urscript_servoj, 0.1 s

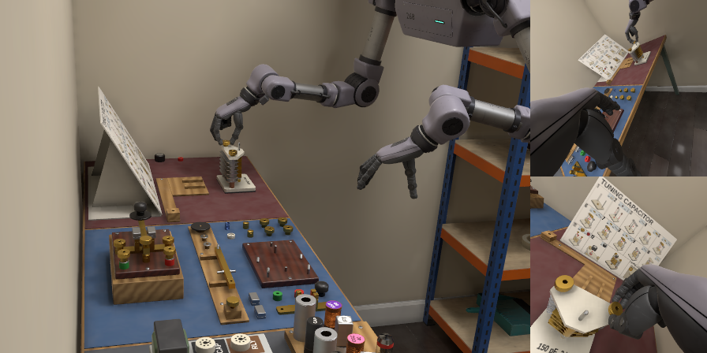R joints 3 6 97 -6 -62 21, 510 -339 131, 5 0 -100, 95 -30 5, 18, tips 14 31 124, 22 65 125, 5 63 125, -12 42 56, -28 39 51. L joints -17 37 127 55 -68 -30, 369 289 189, 3 -4 -100, -64 77 -5, 96, tips 15 12 123, 26 -105 124, 5 -106 125, -16 -106 122, -40 -102 103. Torso joints 564. Base. Camera 1276 1428 721, -43 -84 -34, -90 44 5
servoj([0.0541, 0.1097, 1.6874, -0.1075, -1.0814, 0.3644]) # right
rq_move(208) # right
set_thumb([0.014, 0.031, 0.124]) # right
set_index([0.022, 0.065, 0.125]) # right
set_middle([0.005, 0.063, 0.125]) # right
set_ring([-0.012, 0.042, 0.056]) # right
set_little([-0.028, 0.039, 0.051]) # right
servoj([-0.2932, 0.6414, 2.2109, 0.9677, -1.1859, -0.5283]) # left
rq_move(0) # left
set_thumb([0.015, 0.012, 0.123]) # left
set_index([0.026, -0.105, 0.124]) # left
set_middle([0.005, -0.106, 0.125]) # left
set_ring([-0.016, -0.106, 0.122]) # left
set_little([-0.040, -0.102, 0.103]) # left
set_torso([0.564])
set_base([0.000, 0.000, 0.0000])

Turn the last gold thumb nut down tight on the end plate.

servoj([0.1087, -0.0118, 1.5817, -0.4807, -1.1710, 0.7863]) # right
rq_move(246) # right
set_thumb([0.016, 0.042, 0.120]) # right
set_index([0.021, 0.057, 0.123]) # right
set_middle([0.005, 0.058, 0.123]) # right
set_ring([-0.012, 0.042, 0.057]) # right
set_little([-0.027, 0.039, 0.052]) # right
servoj([-0.2946, 0.6433, 2.2108, 0.9693, -1.1835, -0.5282]) # left
